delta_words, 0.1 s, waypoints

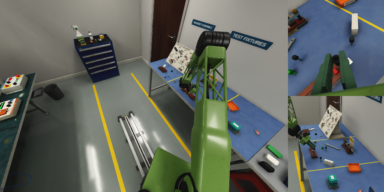R 583 796 718, 78 62 -3, -4 0 -100, 15. Base. Camera 892, 0 76 65, 100 0 0

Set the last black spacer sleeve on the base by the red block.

R right 1 down 10 close 15 B500500500
